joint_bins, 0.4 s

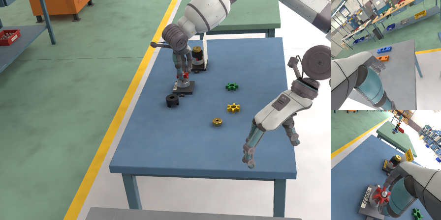R joints 3 130 7 86 -76 93 -41, 647 -685 948, 0 1 -100, -67 -74 -1, 48, tips 21 23 153, 29 92 155, 6 90 155. L joints 134 44 -66 103 70 -97 53, 782 166 1139, 0 0 -100, -100 0 0, 119, tips 22 14 152, 30 -130 154, 6 -130 154. Torso joints 283. Base. Camera 1308 885 1845, -28 -80 -54, -91 40 -11

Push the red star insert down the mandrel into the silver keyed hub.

127 128 128 128 128 127 129 73 128 128 128 128 128 128 128 128 128 128 128 128 128 128 128 128 255 128 128 128 128 128 128 128 128 128 128 128 128 128
